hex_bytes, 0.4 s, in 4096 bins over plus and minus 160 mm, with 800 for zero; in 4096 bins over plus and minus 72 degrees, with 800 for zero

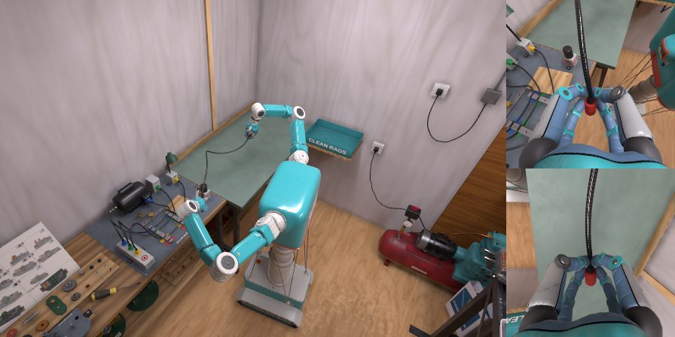R 14 1068 1554, -24 97 9, -37 -18 91, 14, tips 0 -10 122, 9 0 121, 0 18 124, -17 0 124. L -214 1089 994, 18 60 78, 78 -57 26, 14, tips 0 9 122, 10 0 122, 0 -18 124, -17 0 124. Base. Camera 2226, 2 65 76, 100 -4 0

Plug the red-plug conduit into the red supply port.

81480380C800800800FFF8008008008008008008008008008008008008057F9802800800800FF48008008008008008008008008008008008007EE7F8812
